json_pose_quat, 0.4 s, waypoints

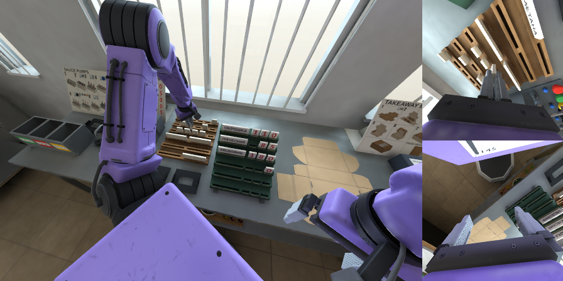R 258 -75 381, 0 0 -100, 0 100 0, 94. L 429 515 156, 13 8 -99, -97 23 -11, 7. Base. Head 43 51. Camera 105 52 694, 46 43 -78, 68 -73 0
{"right": {"position": [0.258, -0.075, 0.381], "rotation": [0.001, 0.000, -1.000, 0.000], "gripper": 0.094}, "left": {"position": [0.429, 0.515, 0.156], "rotation": [0.077, -0.622, 0.779, -0.010], "gripper": 0.007}, "base": [0.000, 0.000, 0.000], "head": [0.753, 0.892]}

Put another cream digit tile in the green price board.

{"right": {"position": [0.259, -0.075, 0.381]}, "left": {"position": [0.363, 0.397, 0.167], "rotation": [0.048, -0.309, 0.950, 0.010], "gripper": 0.000}, "base": [0.000, 0.000, -0.001], "head": [0.754, 0.885]}
